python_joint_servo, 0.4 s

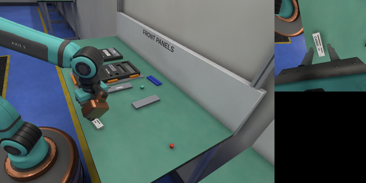R joints 43 -18 123 1 76 43, 354 -271 53, 1 1 -100, 100 6 1, 46. Camera 183 -726 525, 52 60 -61, 80 -60 8
arm.servo_j([0.753, -0.321, 2.140, 0.014, 1.324, 0.752])
arm.gripper.move(0.046)

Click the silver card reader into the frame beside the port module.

arm.servo_j([0.766, -0.320, 2.149, 0.001, 1.308, 0.737])
